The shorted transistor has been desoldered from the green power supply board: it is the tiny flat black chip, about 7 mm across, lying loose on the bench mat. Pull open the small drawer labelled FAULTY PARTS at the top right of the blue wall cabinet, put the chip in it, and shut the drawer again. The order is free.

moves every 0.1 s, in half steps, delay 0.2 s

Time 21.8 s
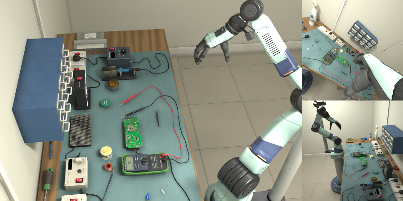C546 R563725521500600500401500489096t515488623i521606624m504606625r487607622l472604602e643734477

hold
Rm500498500
Ri498500500m500481499r500489501l500498501
Ri496500500m500456485r500458494l502476507
Ri495500500m502445462r502437467l506446496
Rm502459456r503449447l507439468
Ri498500500m502482469r502476457l505461455
Rl501488464
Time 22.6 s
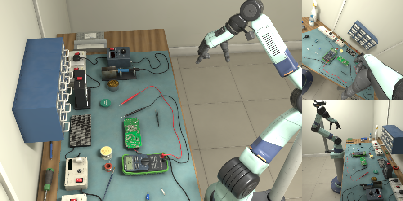C546 R563725521500600500401500489073t515488623i516605624m505548591r489543591l477550598e643734477

Rm500499494r500500496l500500486
Rt500501500i500499500m500500495r500501495l500501494
R486502504499500502500t500512501i500489501
R465504509501502504500t500514501i500488501
R435510517499504508500t500513499i499487497
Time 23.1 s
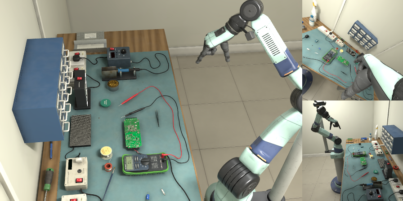C546 R561725521499600500401499489061t515495624i516598625m506544574r490540567l478539560e643734477

R409514525500504511500i500493498
R388516531499504515500t500504498
R379516532501506515500t500505501i500495501r500500499l501500499
R376516533500506517500t500500499i500500499
R376516533500506517500t500501501i500498500
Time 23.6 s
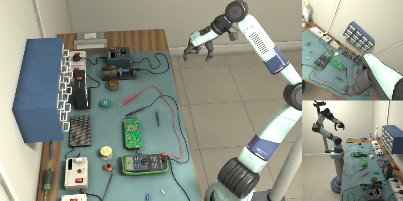C546 R540728527491600500401491493044t515507623i515586623m506544574r490540566l479539560e636732483

R376518535500506517500t500504501i500496500m500500498r500501499l500501499
R374518534500506517500t498500499i500501500m501500500r500501500l500500501e441504547
R374518534502508518500m500500501r500500501l500500501e439506548
R374518534502506518500i500504499r500500501
R374518534500506517500t499498499
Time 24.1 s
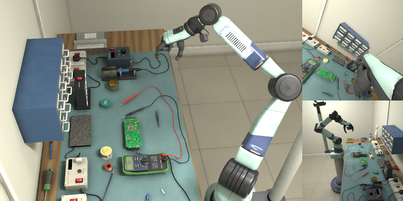C546 R515732534480598500402480497043t514507622i515587623m506544574r490540566l479539560e623732493

R374518534500506517500
R374518534500508517500
R376516535502508518500
R376518535502506518500
R376518535500506517500
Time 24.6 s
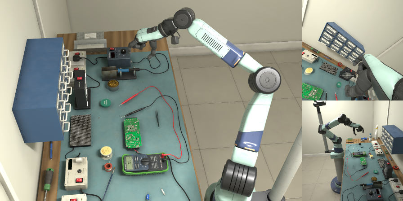C546 R487735541469595501405469501045t513506621i515588622m506544575r490540566l479539560e606734503

R374518534500506517500
R374518534500508517500
R374518534500508517500
R374518534500506517500
R376518533500506517500
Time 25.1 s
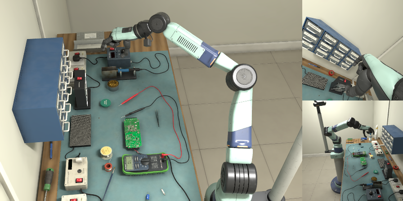C546 R456739550457590503410457506046t513506621i515588622m506544575r490540566l479539560e586739511

R381518532500506517500
R399516528502506513500
R423514522502504511500
R453508513502504507500
hold
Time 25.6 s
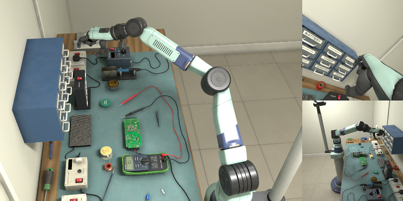C546 R435742555449586505415449508046t513506621i515588622m506544575r490540566l479539560e564747513

R492500504
hold
hold
hold
hold
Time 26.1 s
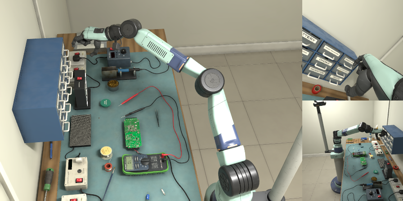C546 R432743556448585506416447509046t513506621i515588622m506544575r490540566l479539560e561748513

R479510499
R460520499
R446532496
R452536498
R466536499
R483536500
R499532502
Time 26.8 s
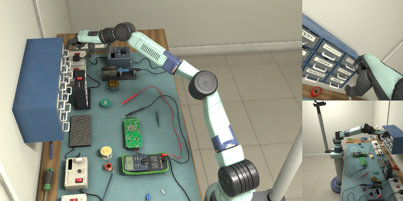C546 R424748556448585505415447509046t513506621i515588622m506544575r490540566l479539560e553752512

R512528502
R528518504
R547510506
R569504507
R588502509i499497500
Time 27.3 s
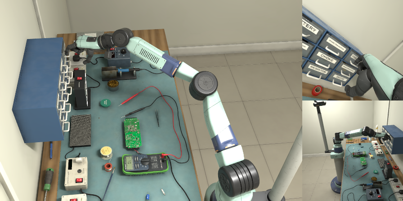C546 R426754557447585506416447509046t513506621i515590622m506544575r490540566l479539560e560753515

R593500511
R588500509
R565498508
R545490505i500497500
R525470502
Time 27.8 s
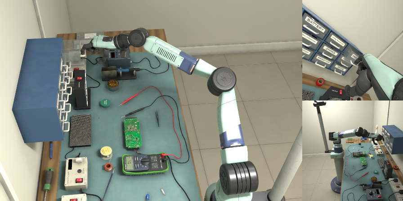C546 R443754558447585506416447509046t513506621i514589622m506544575r490540566l479539560e579750518

R518450502
R538450501498502493500
R562464498495504485500i500502500
R575480497490508475500
R567490490486512468500t501500500
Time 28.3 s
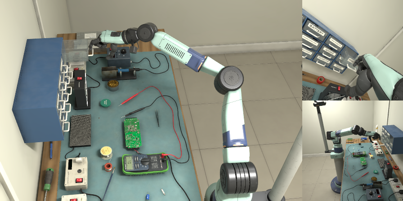C546 R453746559450587505414450510045t513505621i515586622m506544575r490540566l479539560e583746516

R555496488485512463500
R549498487487512464500
R537500490489510471500
R526498492493508478500
hold
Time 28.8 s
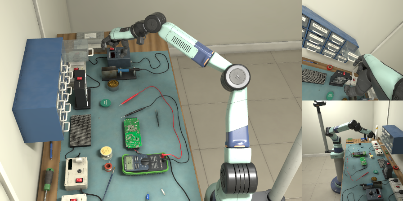C546 R465745556471596500406472521045t514506621i515588622m506544575r490540566l479539560e584737509

hold
hold
R500500500
hold
hold
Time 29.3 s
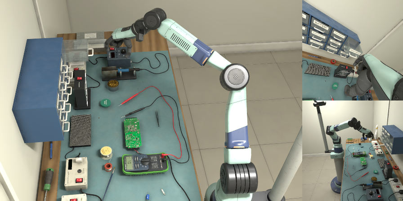C546 R468745556478597498405479524045t514506621i515588622m506544575r490540566l479539560e583735507

R498524499499506497500t501506495i501490487
R499550497499514497500t502512486i502488486
R497584497497524497500t502511486i502490488
R495606496497532497500t501508490i501492496
R494624494496536494500t501508496i501488499
R494630494496538494500t501512499i501488500
R492630493496538494500i501495500
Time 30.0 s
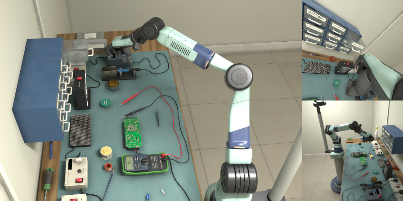C546 R467760555480598500409482538024t516519607i517572608m506544575r490540566l479539560e588732505

R487630493498540495500i501496500
R480628491498540495500t500505500e444468461
R469626491496542494500t500497499i501495498m500500499r500500499l500500499
R459624490496542494500t500498500i499499500m501500500r500500499e413496482
R449618489496542494500t501499499i500498499m500500499e409520504
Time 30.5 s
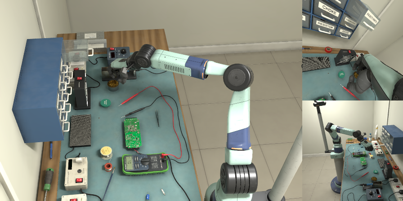C546 R464789554484599502424487564007t517531607i518562608m506544574r490540566l479539560e580727498

R439616487496542494500t501508497i501493497m500500498r500500498l501500498e409544525
R431612486498544495500t500502500i500499500m499500500r500500501l501500500e406566537
R430610488498542495500t500505499i500496499m500500499r500500499l500500499e410582547
R434606488498538495500t500499502i499505502m500500502r500500501l500500502e416596551
R448602490499530497500r500500501l500500501e433598551
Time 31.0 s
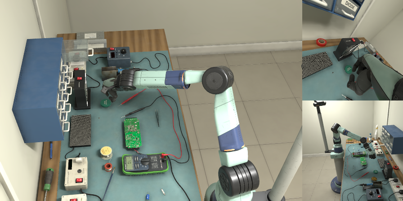C546 R452815551489599502448493585002t518533605i519557606m506543573r490540565l479539558e560736503

R464598494499520497500e448584539
R480582497e466558524
R490560499500504500500
R498536499
hold
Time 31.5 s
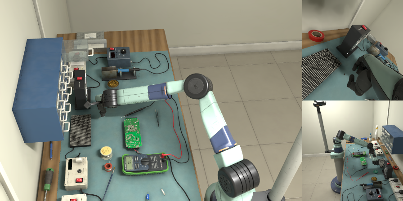C546 R443835550492600502463495593005t518533606i518561607m506543575r490540566l479539559e549753511

hold
hold
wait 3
R497504501500494500500
R495508502500488500500
R490516505500478500500
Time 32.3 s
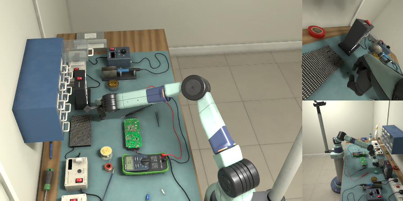C546 R443839550492600502463495593005t518533606i518561607m506543575r490540566l479539559e549753511

R488520504500472500500
R488522504500472500500
R490522503500478500500
R493524502500486500500
R497522501
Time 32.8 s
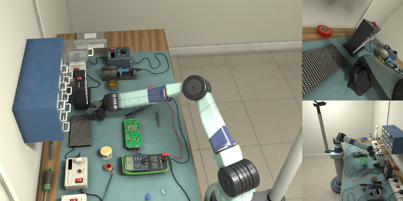C546 R441842550492600501448495585005t518533606i518561607m506543575r490540566l479539559e550758514

hold
R500508500
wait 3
Rt500499501
hold
R500506500
hold
hold
Rt500499501
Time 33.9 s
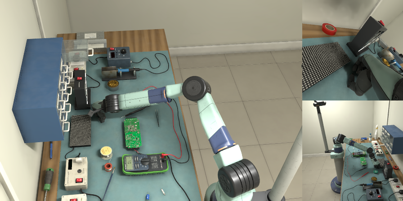C546 R440845550492600500444495583005t517533606i518561607m506543575r490540566l479539559e550759515

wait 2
Rt500504501i501496500
hold
Ri500495500
Ri500495500
Rt500501500i500495500
Rt500497500i501495500
Rt500498500i500499499
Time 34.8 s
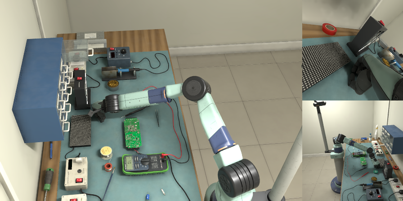C546 R440845550492600500444495583000t517537606i519555608m506543574r490540566l479539559e550759515

Rt500502499i500498498m500500498r500500498l500500499
R500506500t500504499m500500497r500500497l501500497
R500506500i501497499m500500497
Rm500500497r500500497l501501497
Ri500498500m500500497r500500497l501500497
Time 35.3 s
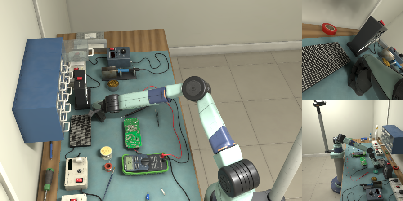C546 R440846551492600500444495583000t517538604i519552606m506543572r490540564l479539557e550760515

R500506500t501501500i500498500m500500497l500500498
Rt501502500m500500497r500500497l500500498
Ri500498500m500500497l500501498
Rm500500497r500501497
Rm500500497l500501498
hold
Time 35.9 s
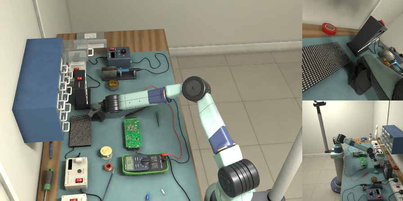C546 R440846551491600500444495583000t518539604i519551606m506544567r490540559l479540553e550760515

hold
Rt500503500m500501499r499501499l500501500
hold
hold
Ri500497499r500501499
hold
R502506501
hold
R502504501
hold
hold
R502502501
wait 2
R500500500
R500498500
R500494500
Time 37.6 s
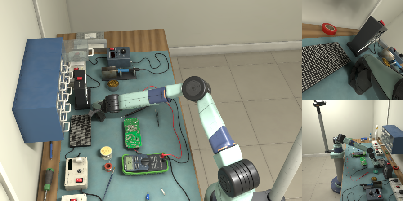C546 R440846551492600500444495583000t518539605i519550607m507545564r490542556l478542552e550760515

R500488500t501503499i501497499
R500480500
R500480500
Rt500504498i500496498
hold
hold
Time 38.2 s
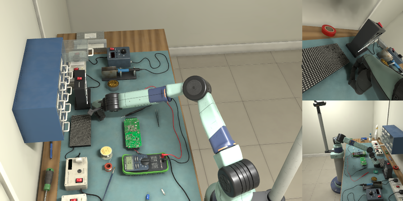C546 R440843551492600500444495583000t518539606i520550607m507545564r490542556l478542552e551758515

R500490500i501497498
R504480501t501501499i500501499m500500502r500499502l500500501
R510476501t500496501i499508500m500499508r500498506l501498505
R516482503t500492502i498511501m500500506r500499505l501498507
R514490503t500493501m500500504
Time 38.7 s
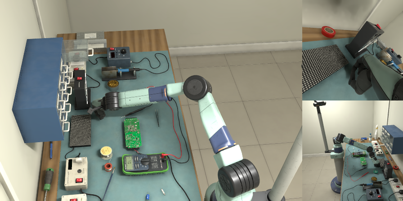C546 R441840551492600500444495583000t518539605i519553607m507544566r490541559l478541553e552757515

Rt500496500i499505501m500500502r500500502l500499504
Rm500500502r500500502
Rm500500502r500500502l500500501
Rm500500502r500500502
Rr500500502
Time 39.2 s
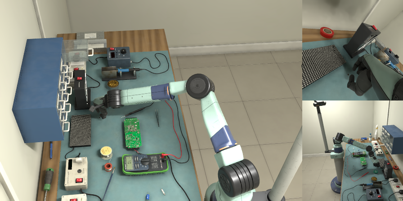C546 R443838551492600500444495583006t517532606i518562608m507544573r490541565l478539560e554756515

Rm500500502
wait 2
R496512501
R493526502
R491534501501500503500
R494532500
R496526499
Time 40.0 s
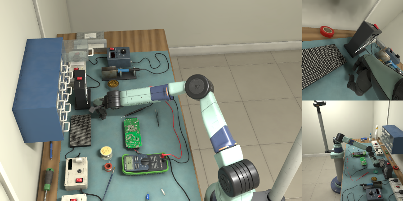C546 R442842551491600500445495583006t517532606i518562608m507544574r490541566l478539560e552758515

R498522499500500500500
R500514500
hold
Rt500500501
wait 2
Rt501504501i501494500
hold
Rt500504501i501494500
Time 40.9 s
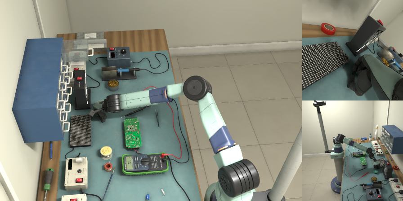C546 R441845551491600501444494583006t517532606i518562608m507544574r490541566l478539560e551759516

Ri501495500
Ri501495499
Rt500497500i500499499
Rt500500499i500497498m500500499r500500499l501500499
R502508501t500502498i500496497m500500497r500500497l501500497
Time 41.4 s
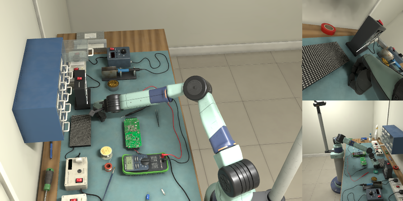C546 R441845551491600501444494583000t518536606i519554608m507544574r490541566l478539560e551759516

R502506501
Ri501496498m500500497r500500497l501500497
Rm500500497r500500497l500500497
Rm500500497
Rm500500497r500500497l500500498
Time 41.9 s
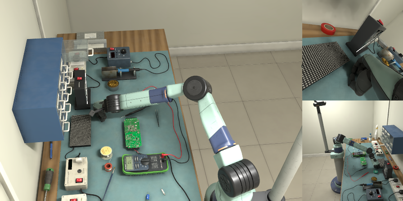C546 R441846551491600501444494583000t518536605i519554607m507544571r490540562l479539556e551760516

Rm500500497r500501497l500501498
hold
Rm500500497l500501498
hold
Rm500501498r500501499l500501499
R500504500
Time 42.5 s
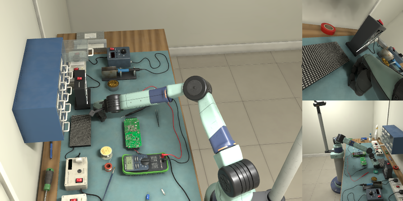C546 R441846551491600501445494583000t518536605i519554607m507544565r490541558l478541552e551759516

hold
R500502500
hold
hold
R502500501
hold
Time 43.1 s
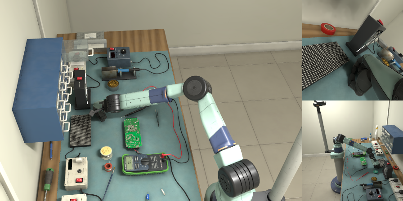C546 R441846551491600501444494583000t518536605i519554608m507545564r490542557l478541552e551760516

hold
R500498500
R500496500
R500494500
R500490500t500504499i500496498r499501499
R500486500
R500478500
R500474500
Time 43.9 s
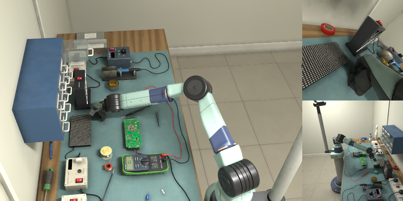C546 R441844551491600501444494583000t517535606i519553608m507545564r490543557l478541552e552759515

R500472500
R500476500
hold
hold
hold
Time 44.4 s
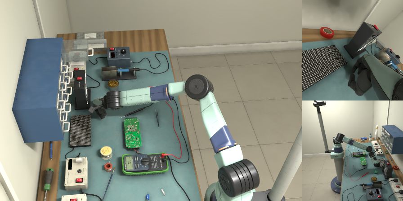C546 R441839551491600501444494583000t517535606i519553608m507545564r489543556l478541552e553757515

R500478500
R504452501502498501500
R511420506506494502500
R521402512510490501500
R535390516516486503500
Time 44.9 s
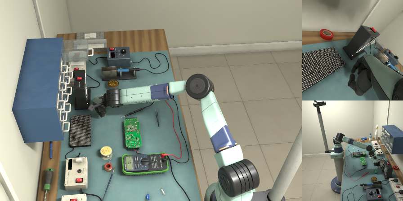C546 R442832552490600502443493582000t517535606i519553608m507545564r489543556l478541552e555754514

R543382521520482505500
R549380523523480506500t501505497i501496499
R548378525523480506500
R545378522523480506500
R543378523521480505500
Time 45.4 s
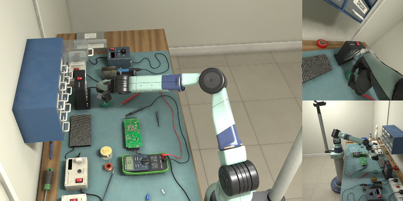C546 R451806557486598515434479572000t517536606i519553609m507545564r489543556l478541552e570741510

R535376521521482505500
R531374521520482505500
R521370518518484504500
R517368517516484503500
R508368513516486503500
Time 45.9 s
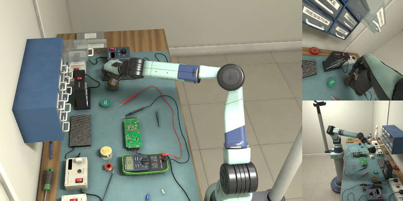C546 R458779562479594528426466558000t518536605i519553609m507545564r489543556l478541552e583734506

R506368513516488503500
R500368511514488503500
R500370513514488503500
R490372511513488505500
R478378509511490504500
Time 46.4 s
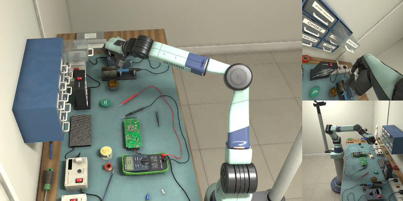C546 R459752565475590535422459547000t518536605i519553609m507545564r489543556l478541552e584733505

R452394504509492503500t501504499i501495497
R428416500508492503500
R406446495
R396472493504498501500
R391488491
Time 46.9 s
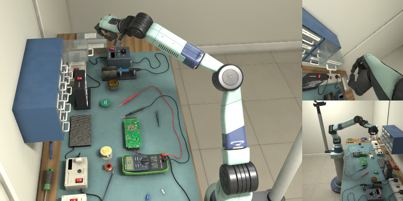C546 R450728566470587540420455538000t518536606i520553609m507545564r489543556l478541552e567735504

R393494492
R407502493
R422510494
R436516495
R449532495
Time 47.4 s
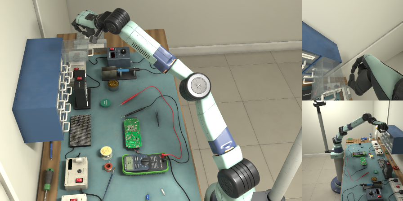C546 R428726565469586540419454537000t518536606i520553609m507545564r489543556l478541552e537743495

R465552498
R484564503
R494568500
R500566500
R500562500
